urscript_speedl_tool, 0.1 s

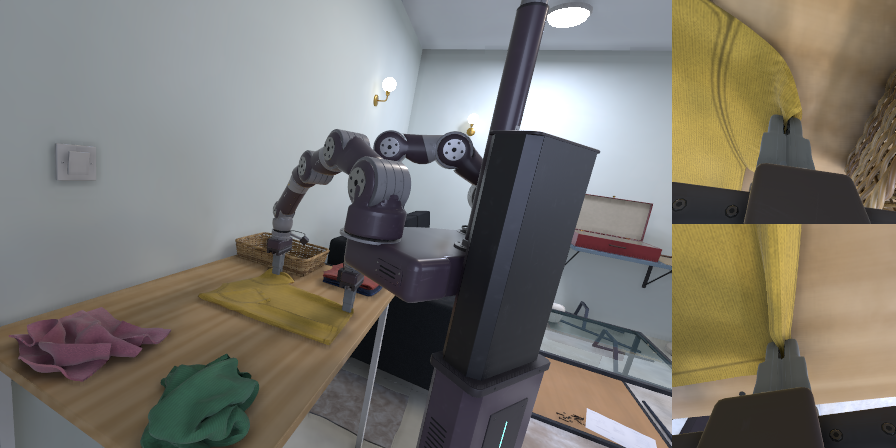R 101 441 936, -1 100 0, 36 0 93, 3. L -154 423 1119, 0 100 2, 36 -2 93, 4. Base. Camera 463, 3 19 98, 99 -14 0

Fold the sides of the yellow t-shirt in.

speedl(in_tool([-0.001, -0.020, -0.032, 0.00, 0.00, 0.00]), a=5) # right
rq_move(245) # right
speedl(in_tool([0.000, -0.071, -0.109, -0.10, 0.03, 0.00]), a=5) # left
rq_move(245) # left
set_base([0.000, 0.000, 0.00])
